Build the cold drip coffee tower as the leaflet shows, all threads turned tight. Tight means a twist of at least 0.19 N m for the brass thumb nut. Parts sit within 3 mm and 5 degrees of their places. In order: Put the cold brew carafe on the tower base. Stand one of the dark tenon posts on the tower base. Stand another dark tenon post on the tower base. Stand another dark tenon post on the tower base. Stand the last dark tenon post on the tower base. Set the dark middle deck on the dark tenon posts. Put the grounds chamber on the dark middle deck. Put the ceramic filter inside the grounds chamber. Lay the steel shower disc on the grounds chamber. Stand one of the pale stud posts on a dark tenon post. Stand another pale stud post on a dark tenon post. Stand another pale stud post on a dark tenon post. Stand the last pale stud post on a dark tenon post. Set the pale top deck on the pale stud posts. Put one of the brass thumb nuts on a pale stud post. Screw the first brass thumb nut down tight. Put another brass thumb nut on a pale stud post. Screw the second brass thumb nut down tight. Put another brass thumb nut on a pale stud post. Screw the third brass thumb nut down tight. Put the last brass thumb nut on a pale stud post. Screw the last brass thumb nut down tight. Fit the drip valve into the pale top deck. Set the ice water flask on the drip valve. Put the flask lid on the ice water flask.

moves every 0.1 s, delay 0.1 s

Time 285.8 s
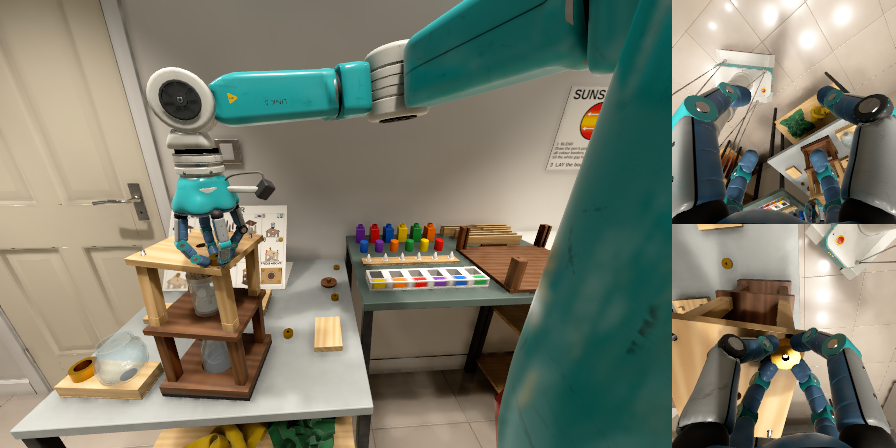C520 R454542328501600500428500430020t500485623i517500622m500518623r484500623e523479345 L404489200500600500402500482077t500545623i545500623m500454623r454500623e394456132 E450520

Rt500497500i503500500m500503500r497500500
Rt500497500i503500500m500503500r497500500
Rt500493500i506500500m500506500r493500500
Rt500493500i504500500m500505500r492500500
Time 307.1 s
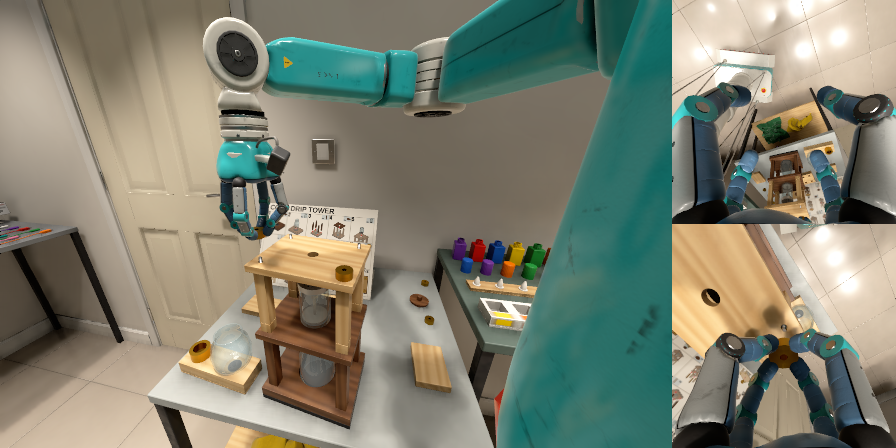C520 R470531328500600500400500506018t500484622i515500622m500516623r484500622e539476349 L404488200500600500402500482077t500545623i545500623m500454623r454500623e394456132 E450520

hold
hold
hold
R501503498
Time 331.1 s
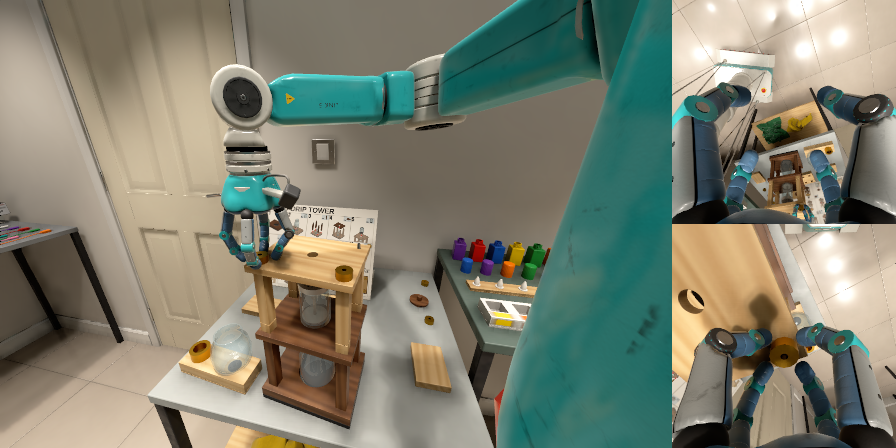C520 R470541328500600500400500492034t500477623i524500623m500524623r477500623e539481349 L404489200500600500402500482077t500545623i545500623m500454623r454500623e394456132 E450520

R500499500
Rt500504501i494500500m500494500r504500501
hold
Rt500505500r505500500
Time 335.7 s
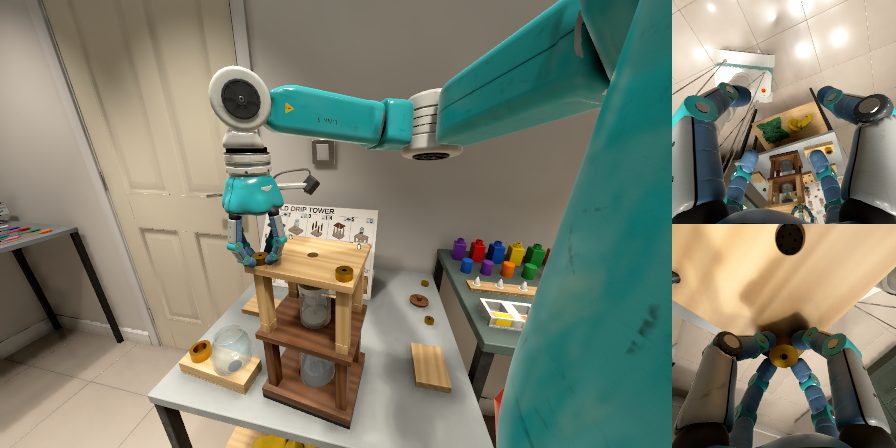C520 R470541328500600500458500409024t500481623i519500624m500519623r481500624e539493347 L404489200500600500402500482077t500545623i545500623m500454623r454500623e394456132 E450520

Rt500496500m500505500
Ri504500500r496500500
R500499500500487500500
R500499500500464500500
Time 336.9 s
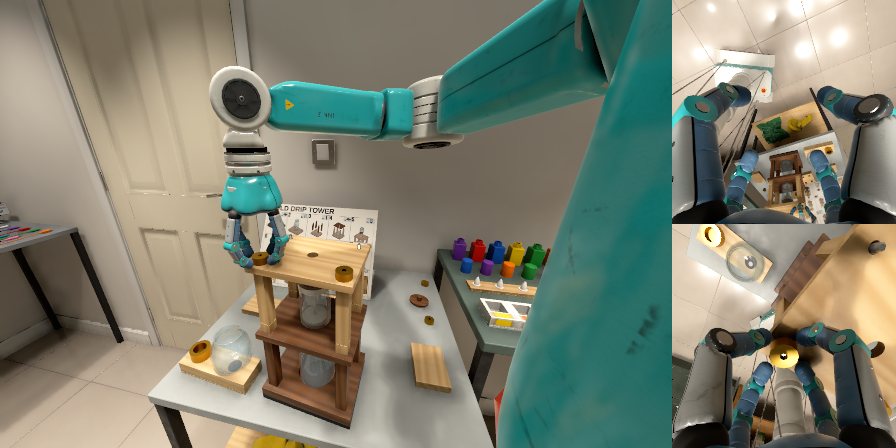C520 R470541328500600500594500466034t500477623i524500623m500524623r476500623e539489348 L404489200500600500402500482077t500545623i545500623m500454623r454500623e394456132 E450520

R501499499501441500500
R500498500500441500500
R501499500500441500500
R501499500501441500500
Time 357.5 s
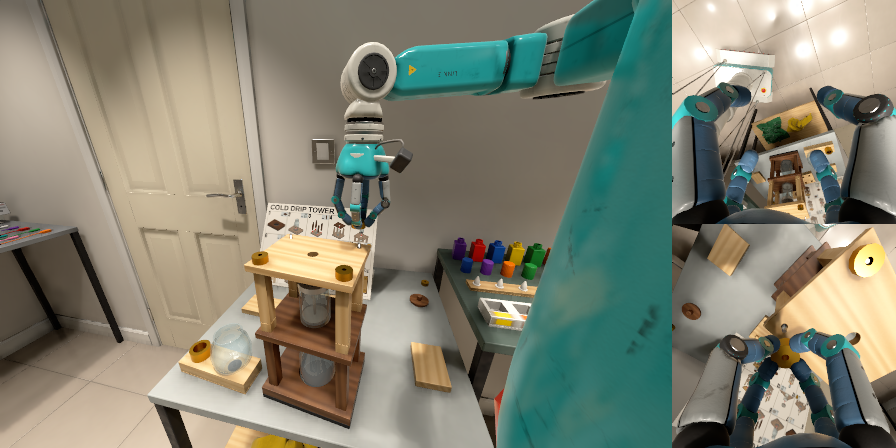C520 R511531341500600500404500528019t500486623i516500622m500518623r484500623e583471344 L404488200500600500402500482077t500545623i545500623m500454623r454500623e394456132 E450520

Rm498466476
Rm498466476
R501499499m498466476
R502503498m498466476
R503508496501500500500m498466476
R502511497m498466476
R500512499m498466476
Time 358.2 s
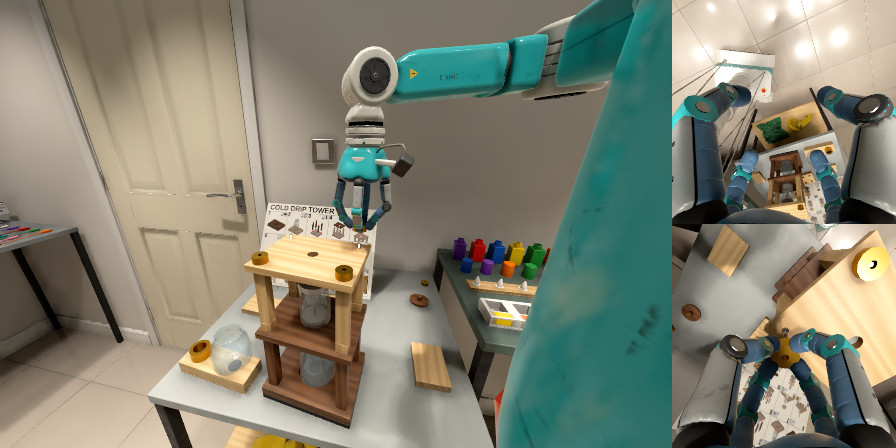C520 R512533340500600500404500528019t500486623i516500622m500518623r484500623e583471344 L404488200500600500402500482077t500545623i545500623m500454623r454500623e394456132 E450520

R500509500m498466476
R501506500m498466476
R501502500m498466476
R501501499t499524484m498466476
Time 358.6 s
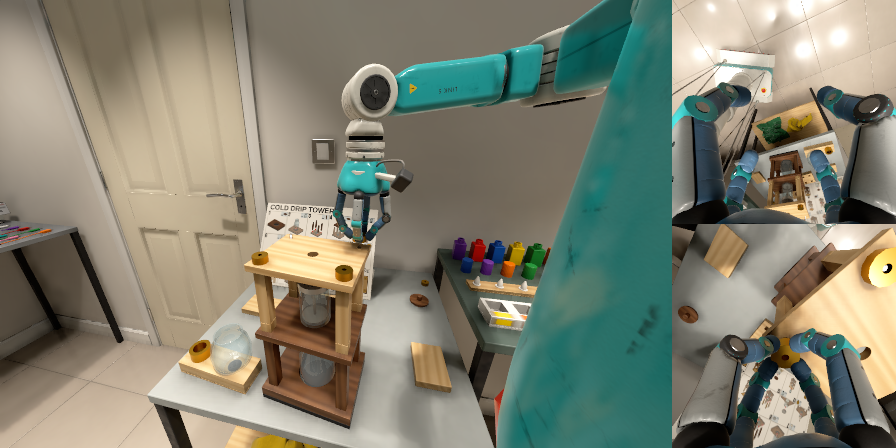C520 R512538340500600501404500528019t500486623i516500622m500518623r484500623e583473344 L404488200500600500402500482077t500545623i545500623m500454623r454500623e394456132 E450520

R500500500t499524484i469501477m498466476
R500501500t499524484i469501477m498466476
R500501500t499524484i469501477m498466476
R501502499t499524484i470501477m498466476
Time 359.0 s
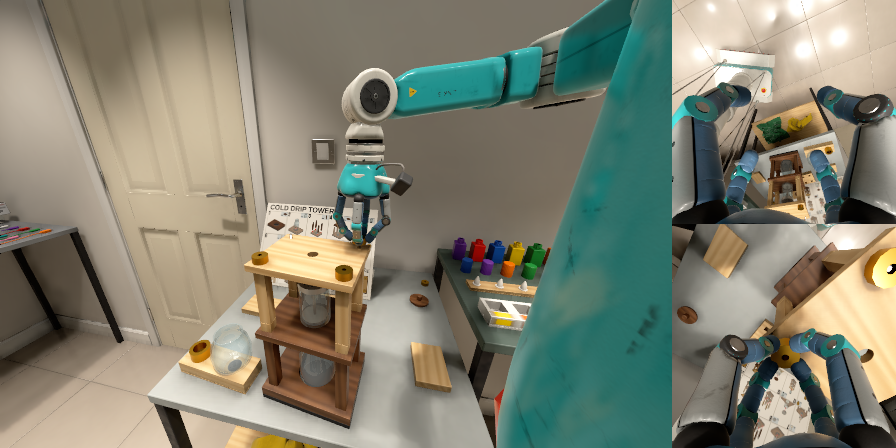C520 R512539340500600501404500528019t500486623i516500622m500518623r484500623e583474344 L404488200500600500402500482077t500545623i545500623m500454623r454500623e394456132 E450520

R501502499t499524484i470501477m498466476
R501502499t499524484i469501477m498466476
Rt499524484i470501477m498466476
Rt499524484i470501477m498466476
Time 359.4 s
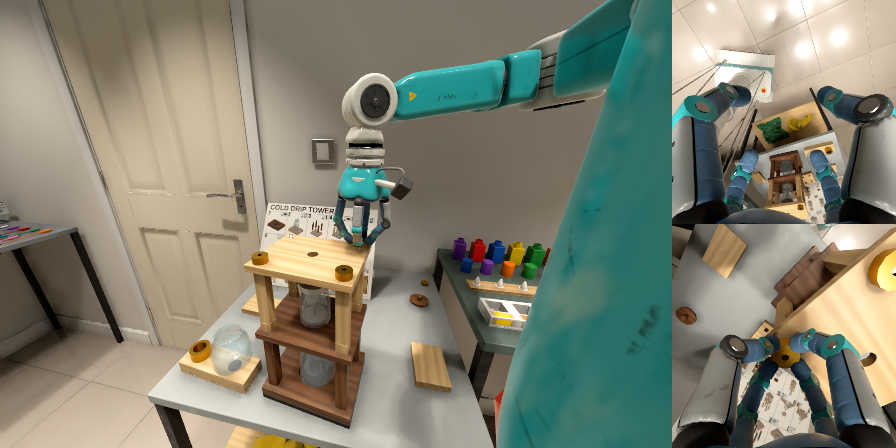C520 R512540340500600501404500528018t500486623i516500622m500518623r484500623e583474344 L404488200500600500402500482077t500545623i545500623m500454623r454500623e394456132 E450520

Rt499524484i470501477m498466476
Rt499524484i470501477m497466476
Rt499524484i470501477m497466476
Rt499524484i470501477m497466476r533501475
Rt499524484i470501477m497466476r533501475
R500500500t499524484i470501477m497466476r533501475
Rt499524484i470501478m497466476r533501476
Rt499525482i468501475m497465474r535501473
Rt499528479i465501471m498461469r538501468
Rt499530476i462501466m498459464r541501463
Rt499531475i461501464m498458462r542501461
Rt499531475i461501464m498458462r542501461
Rt499531475i461501464m498458462r542501461
R501500500499504500500t499531475i461501464m498458462r542501461
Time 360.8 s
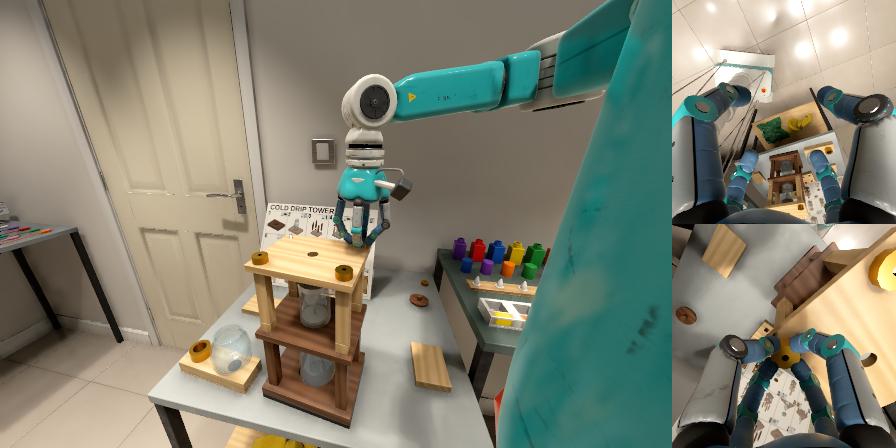C520 R512540340500600501404500528018t500486623i516500622m500518623r484500623e583475344 L404488200500600500402500482077t500545623i545500623m500454623r454500623e394456132 E450520

R501500500499524501500t499531475i461501464m498458462r542501461
R501500499499546501500t499531475i461501464m498458462r542501461
R501500499499556500500t499531476i461501464m498458462r542501461
R500500500499559500500t499531476i461501464m498458462r542501461
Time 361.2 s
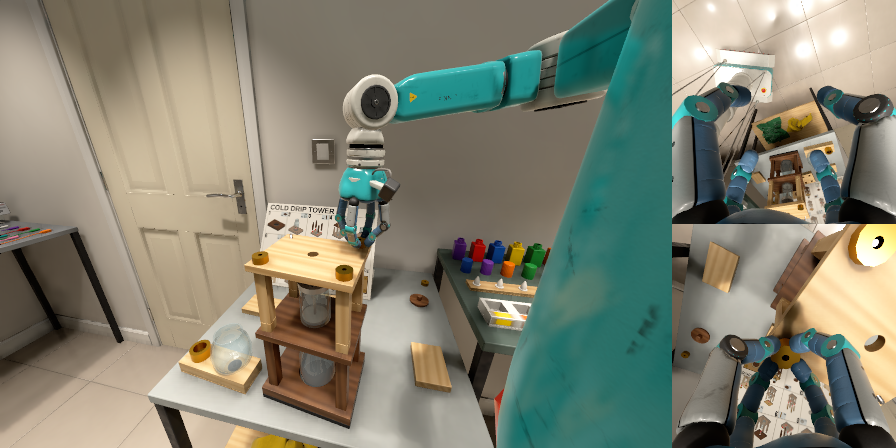C520 R512540340499600500419499558018t500486622i516500622m500518623r484500623e583475344 L404488200500600500402500482077t500545623i545500623m500454623r454500623e394456132 E450520

R500500500499560500500t499531476i461501464m498458462r542501461
R501500500499561500500t499531475i461501464m498458462r542501461
R501500500499560500500t499531475i461501464m498458462r542501461
R501500500500559500500t499531475i461501464m498458462r542501461
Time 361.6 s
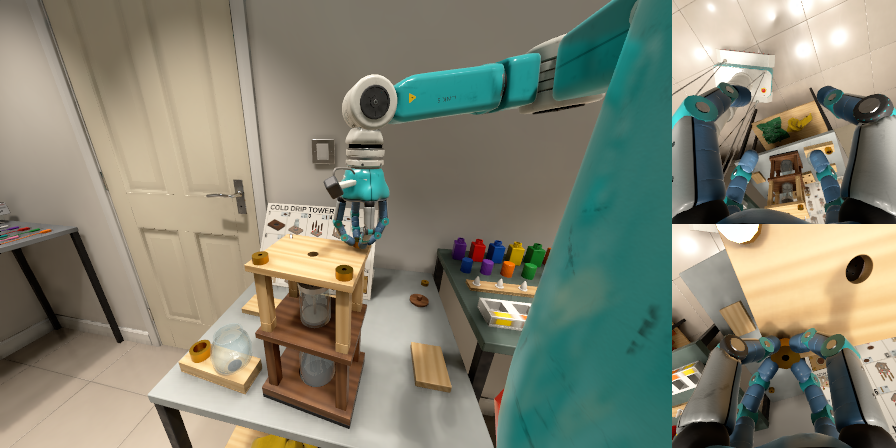C520 R512540340500600500492500600018t500486623i516500622m500518623r484500623e583476344 L404488200500600500402500482077t500545623i545500623m500454623r454500623e394456132 E450520

R501500500500559500500t499531475i461501464m498458462r542501461
R501500500499560500500t499531475i461501464m498458462r542501461
R502500501499560500500t499531476i461501465m498458462r542501461
R502500500500560500500t499531476i461501465m498458462r542501461
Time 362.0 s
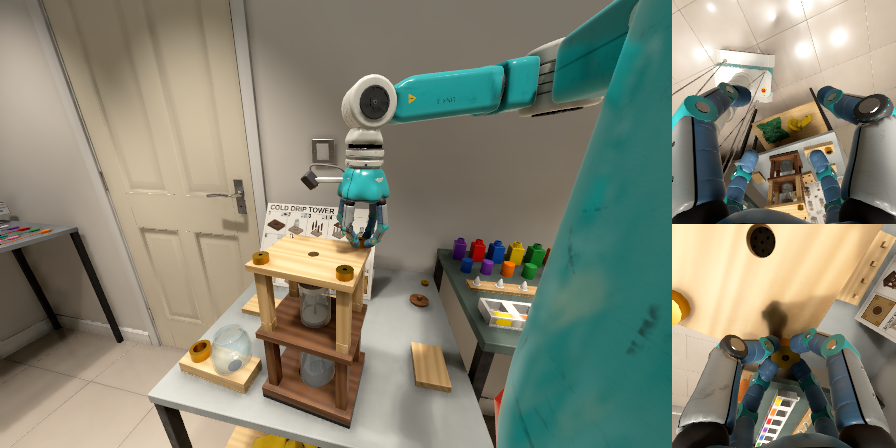C520 R512540340500600500571500570018t500486623i516500622m500518623r484500623e583477344 L404488200500600500402500482077t500545623i545500623m500454623r454500623e394456132 E450520

R502500500500560500500t499531476i461501465m498458462r542501461e500499500
R501501500499560500500t499531476i461501465m498458462r542501461
R501501500499560500500t499531476i461501465m498458462r542501461
R502500500500559500500t499531476i461501465m498458462r542501461
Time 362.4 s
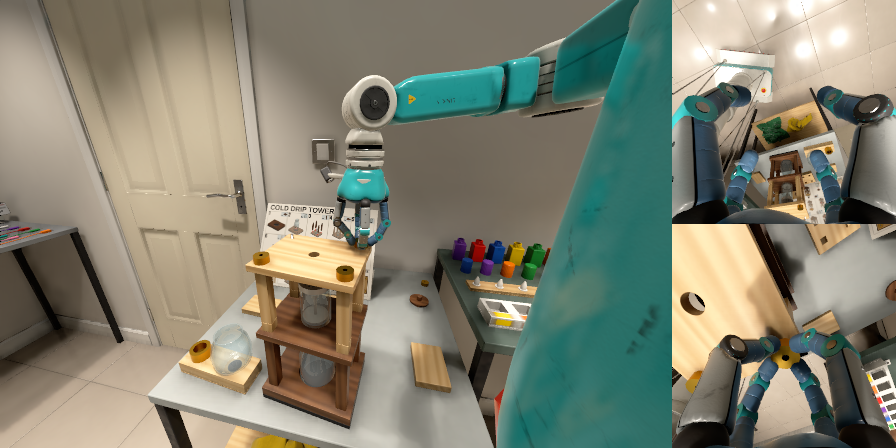C520 R512540340500600500600500491018t500486623i516500622m500518623r484500623e583477344 L404489200500600500402500482077t500545623i545500623m500454623r454500623e394456132 E450520

R502500500500559500500t499531476i461501465m498458462r542501461
R501501499499560500500t499531475i461501464m498458461r542501460
R501501499499560500500t499531475i461501464m498458461r542501460
R501500499499560500500t499531476i461501465m498458462r542501461
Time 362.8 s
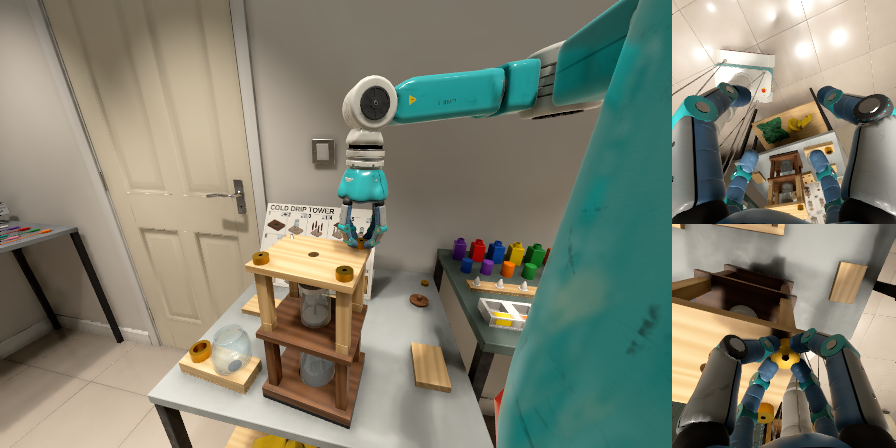C520 R512540340500600500557500418018t500486623i516500622m500518623r484500623e584478344 L404489200500600500402500482077t500545623i545500623m500454623r454500623e394456132 E450520

R501500500499559500500t499531476i461501465m498458462r542501461
R501501499499559500500t499531475i461501464m498458461r542501460
R501501499499560500500t499531475i461501464m498458461r542501460e499501500
R500500499499556500500t499531476i461501465m498458462r542501461
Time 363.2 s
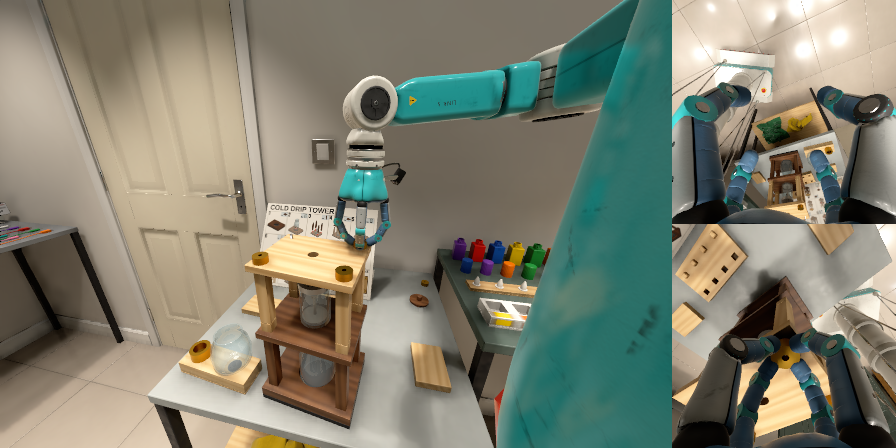C520 R512541340499600500474500403018t500486623i516500622m500518623r484500623e584479344 L404489200500600500402500482077t500545623i545500623m500454623r454500623e394456132 E450520

R500500500499535500500t499531476i461501465m498458462r542501461
R500500500500514500500t499531475i461501464m498458461r542501460
Rt499531475i461501464m498458461r542501460
R501500499t499531475i461501464m498458461r542501460
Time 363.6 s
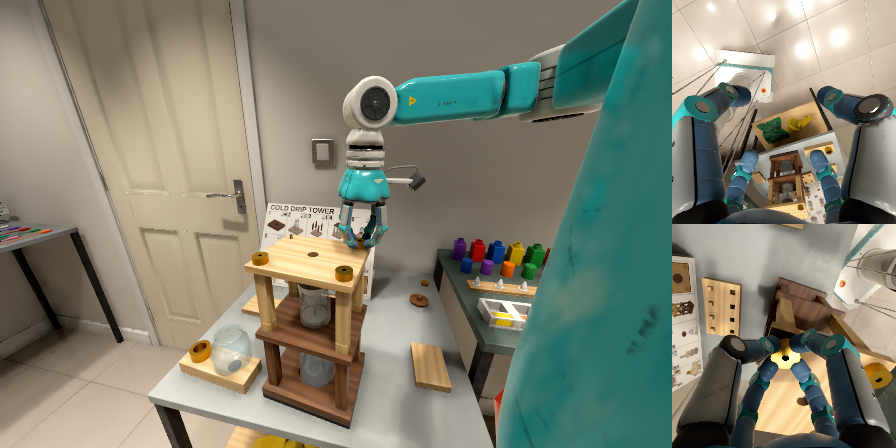C520 R512541341499600500429500430018t500486623i516500622m500518623r484500623e584479344 L404489200500600500402500482077t500545623i545500623m500454623r454500623e394456132 E450520

Rt499525483i468501476m498464474r535501473
Rt500509496i487501494m499486494r514501494
Rt500499500i501500500m500501500r499500500
Rt500498500i502500500m500502500r498500500
Rt500497500i503500500m500503500r498500500
Rt500497500i503500500m500503500r497500500
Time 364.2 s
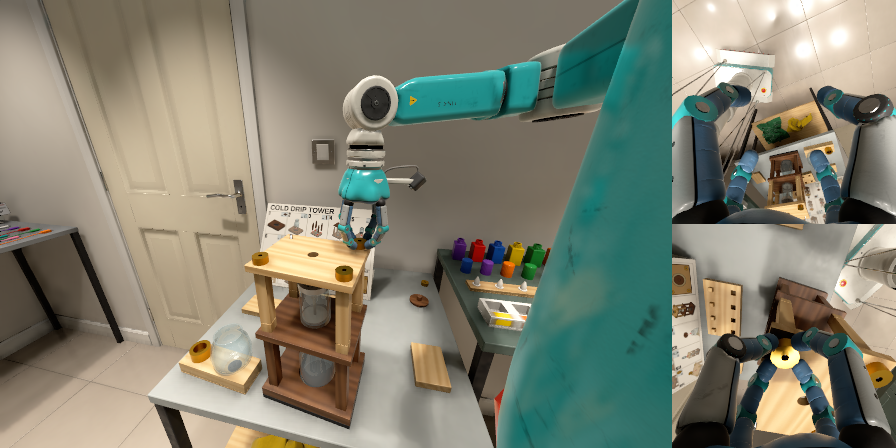C520 R512541340500600500428500430023t500484623i518500622m500520623r481500623e584479344 L404489200500600500402500482077t500545623i545500623m500454623r454500623e394456132 E450520

Rt500493500i506500501m500505500r495500500
Ri504500501m500504500
Rm500501500
R500499500
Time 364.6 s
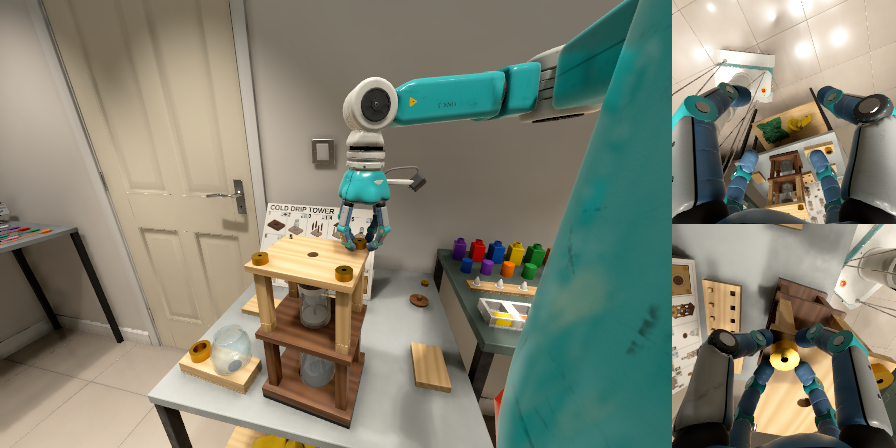C520 R512541340500600500428500430034t500477623i522500623m500524623r477500623e584479344 L404489200500600500402500482077t500545623i545500623m500454623r454500623e394456132 E450520

R500499500500496500500i501500500
R500499500500475500500
R500499499500453500500
R501499499501442500500
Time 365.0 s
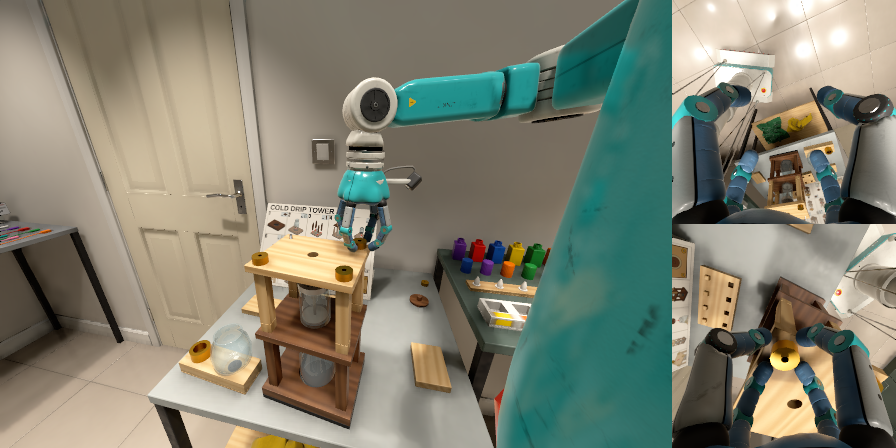C520 R512541340500600500448500415034t500476623i523500623m500524623r476500623e584479344 L404489200500600500402500482077t500545623i545500623m500454623r454500623e394456132 E450520

R501499500501440500500
R501498500501440500500
R500499499501439500500
R500499499501440500500
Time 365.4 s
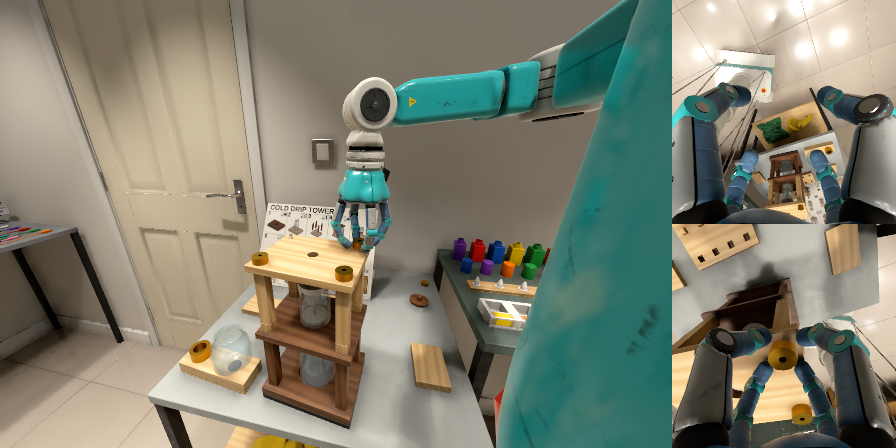C520 R512541340500600500533500406034t500476623i523500623m500523623r476500623e584478344 L404489200500600500402500482077t500545623i545500623m500454623r454500623e394456132 E450520

R501499500501440500500
R501499500501440500500e500494501
R501499499501440500500
R500498500501439500500
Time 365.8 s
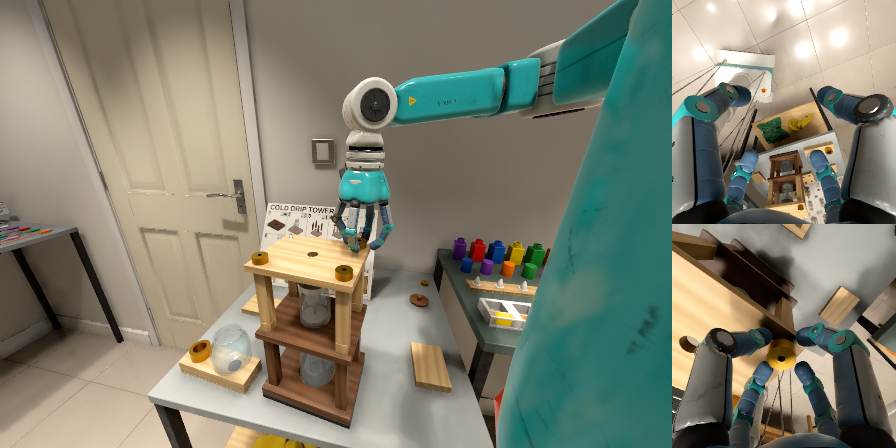C520 R512541340500600500594500467034t500476623i523500623m500523623r476500623e583477344 L404488200500600500402500482077t500545623i545500623m500454623r454500623e394455132 E450520

R500498500501440500500
R501499500501439500500
R501499499500440500500
R500499500500440500500
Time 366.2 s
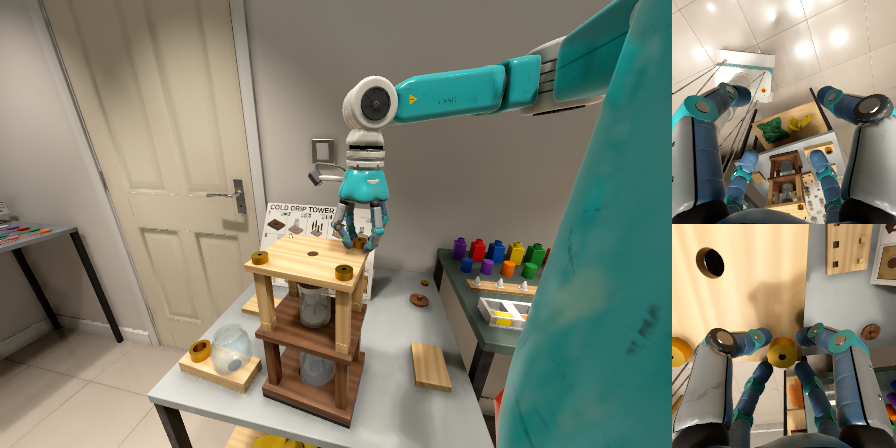C520 R512541340500600500585500553034t500476623i523500623m500523623r476500623e583476344 L404488200500600500402500482077t500545623i545500623m500454623r454500623e394455132 E450520

R500499500501440500500
R500499500501439500500
R501499499501439500500
R501499499501439500500
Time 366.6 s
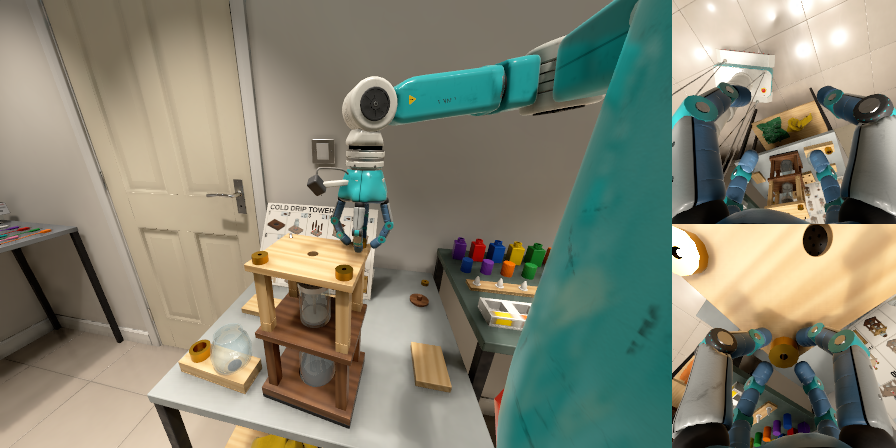C520 R512541340500600500512500599034t500476623i523500623m500523623r476500623e583476344 L404488200500600500402500482077t500545623i545500623m500454623r454500623e394456132 E450520

R501499500501440500500
R500498500501440500500
R500498500501439500500
R500499499501440499500e499497501
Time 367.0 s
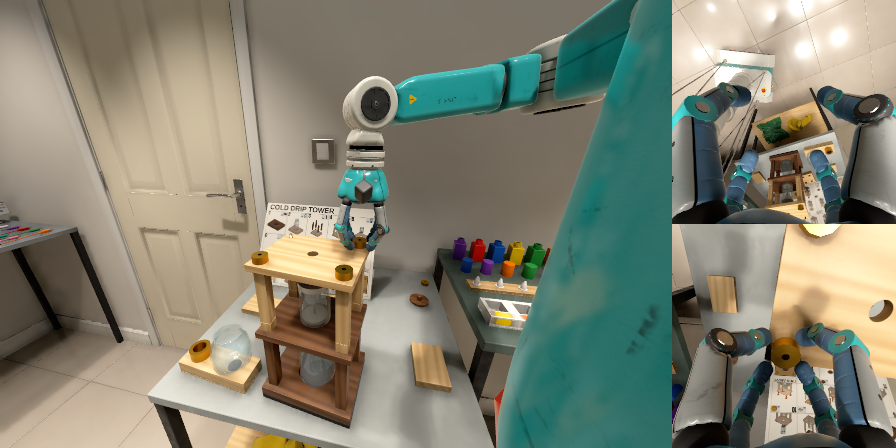C520 R512541340499600500430499571034t500476623i523500623m500523623r476500623e583476344 L404488200500600500402500482077t500545623i545500623m500454623r454500623e394456132 E450520

R501499499501444499500
R501499500500465500500
R501499500500487500500
R500499500500498500500
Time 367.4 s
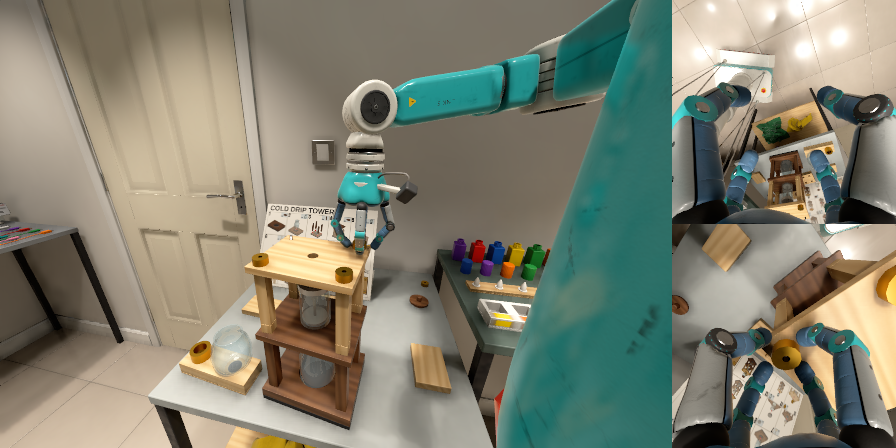C520 R512542340500600500401500515034t500476623i523500623m500523623r476500623e583475344 L404489200500600500402500482077t500545623i545500623m500454623r454500623e394456132 E450520

hold
Rt500504500i496500500m500496500r505500500
Rt500505500i495500500m500495500r506500500
Rt500505500i495500500m500495500
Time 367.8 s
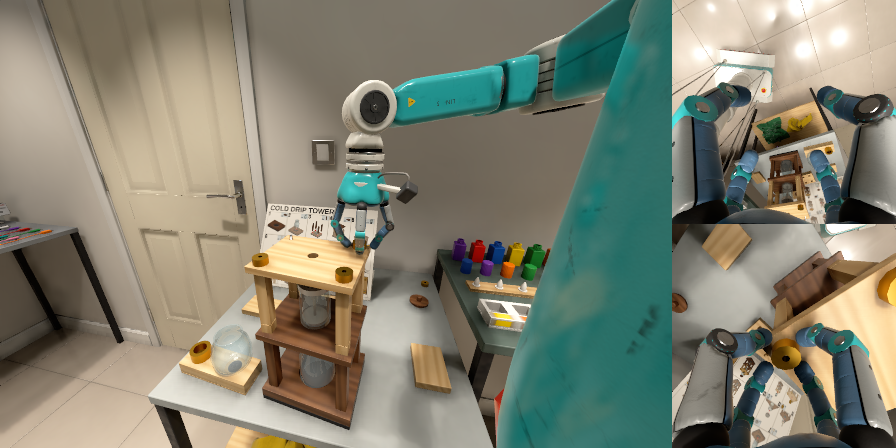C520 R512542340500600500401500515031t500478623i522500623m500522623r478500624e583476344 L404489200500600500402500482077t500545623i545500623m500454623r454500623e394456132 E450520

Rt500505500i495500500m500495500r506500500
Rt500505500i495500500m500497500r506500500
Rt500505500i500500499m500500499r506500500
Rt500506497i490500495m500489495r510500495
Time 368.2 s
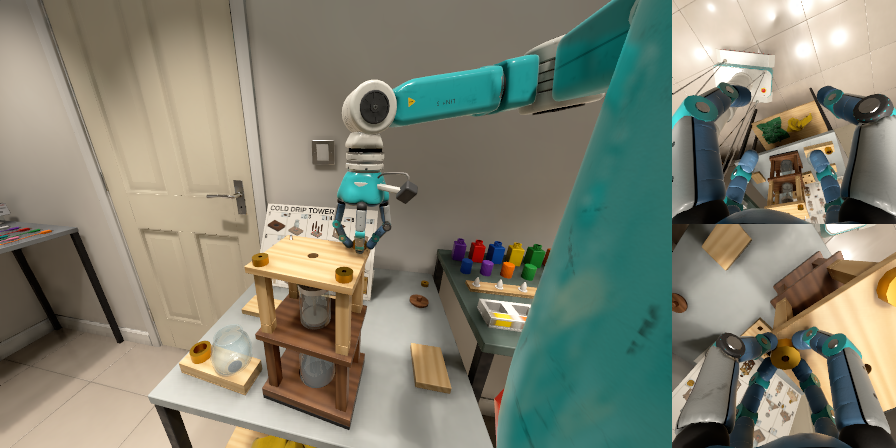C520 R512542340500600500401500515023t500483624i519500624m500519624r483500624e583476344 L404489200500600500402500482077t500545623i545500623m500454623r454500623e394456132 E450520

Rt500518488i472500482m500471482r528500481
Rt500523484i465500475m500464475r534500473
Rm500466476r532500475
R501498499500504500500i467500476
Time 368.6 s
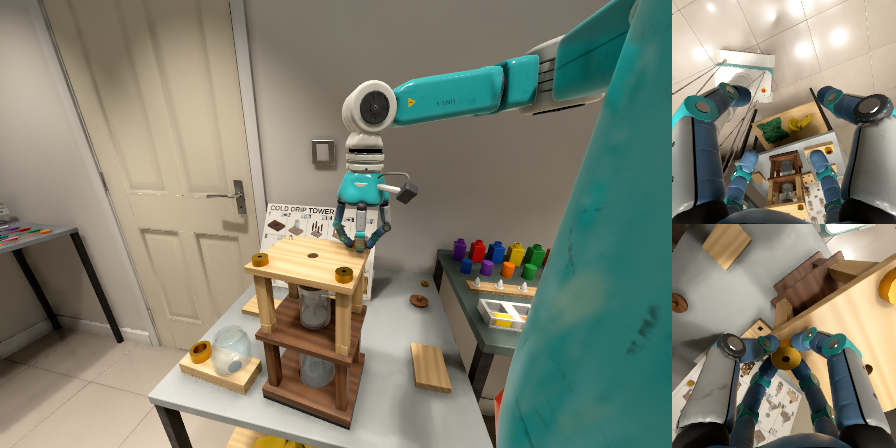C520 R512542340500600500401500515019t500485622i517500622m500517623r485500623e583476344 L404489200500600500402500482077t500545623i545500623m500454623r454500623e394456132 E450520

R501498499500524500500
R501498499500546500500
R500498500499556500500
R500498500499558500500
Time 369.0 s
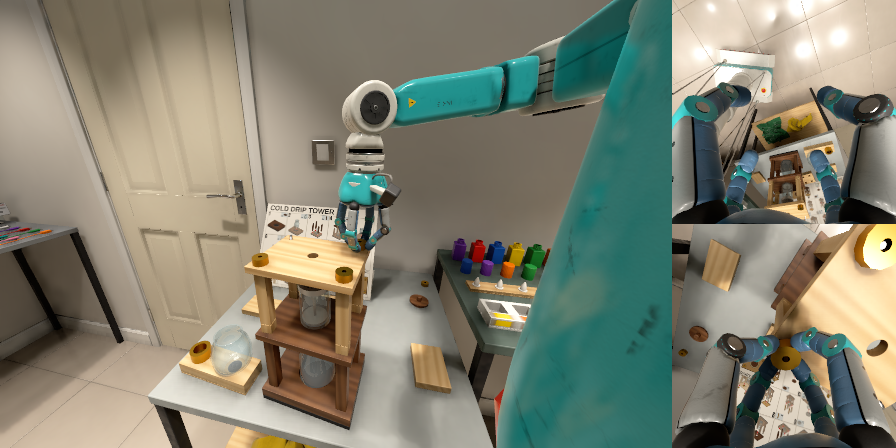C520 R512542340500600500417500556019t500485622i517500622m500517623r485500623e583476344 L404489200500600500402500482077t500545623i545500623m500454623r454500623e394456132 E450520

R501498500499559500500
R501498499500560500500
R501498499500560500500
R501498499500559500500
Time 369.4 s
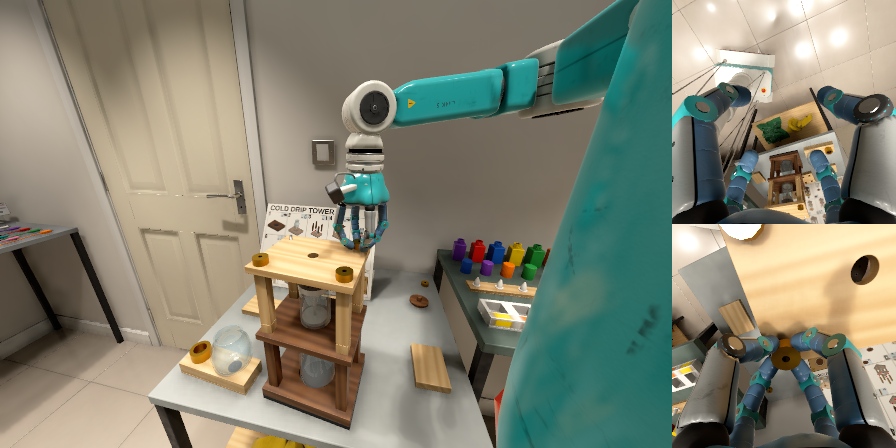C520 R512542340500600500490500600019t500485622i517500622m500517623r485500623e583477344 L404489200500600500402500482077t500545623i545500623m500454623r454500623e394456132 E450520

R501498500499558501500t500523484i465500474m501465474r533500473e501498500
R500498500499559501500m501465474
R501498500499559500500m501465474
R501498499499559500500m501465474
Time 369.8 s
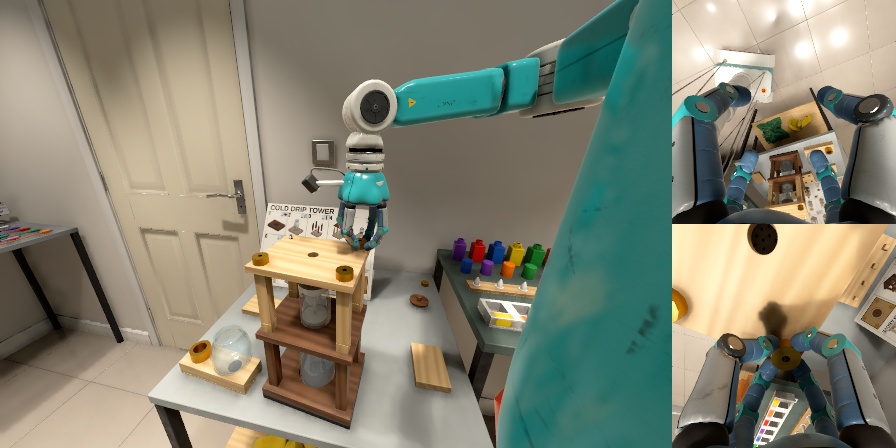C520 R512542340500600500569500572019t500485622i517500622m500517623r485500623e583477344 L404489200500600500402500482077t500545623i545500623m500454623r454500623e394456132 E450520

R501498499500559500500
R501498499500559500500
R501498500499559500500
R501498500499558500500
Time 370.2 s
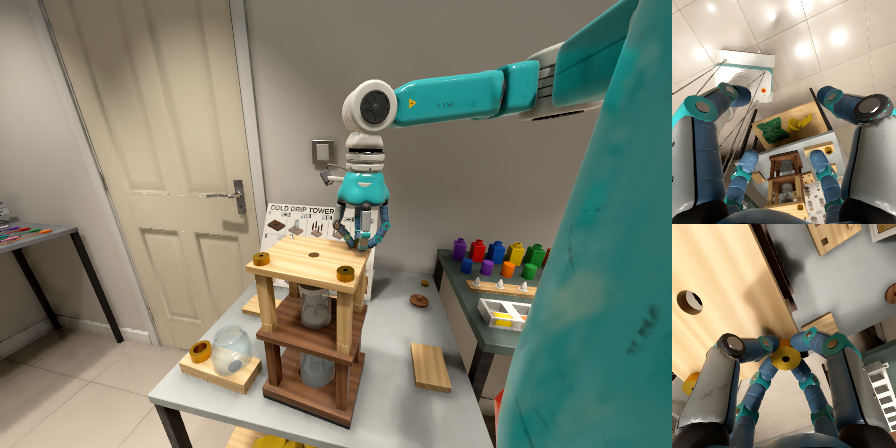C520 R512542340500600500600500493018t500485622i517500622m500517623r485500623e583478344 L404489200500600500402500482077t500545623i545500623m500454623r454500623e394456132 E450520

R501498499499559500500e501499500
R501498499500559500500
R501498499500558500500
R501498499499558500500
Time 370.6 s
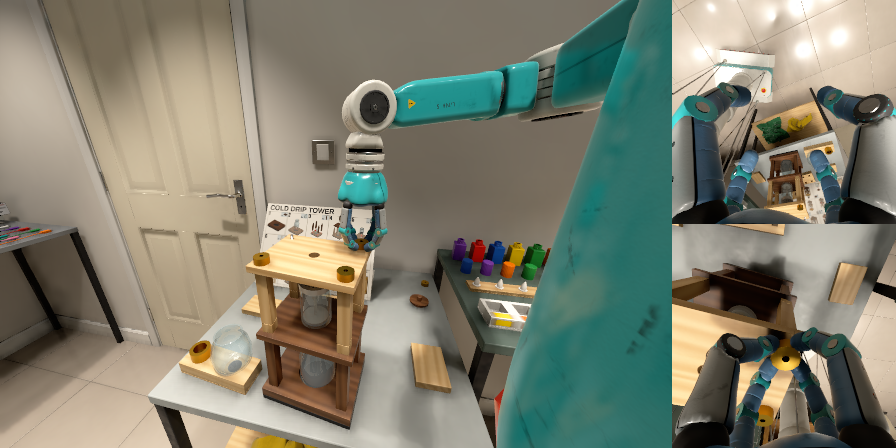C520 R512542340500600500559500419018t500485622i517500622m500517623r485500623e583478344 L404489200500600500402500482077t500545623i545500623m500454623r454500623e394456132 E450520

R501498499499559500500
R501498500500560500500
R500498500500559500500
R500498499500555501500t500524483i464501472m501464472r535501471
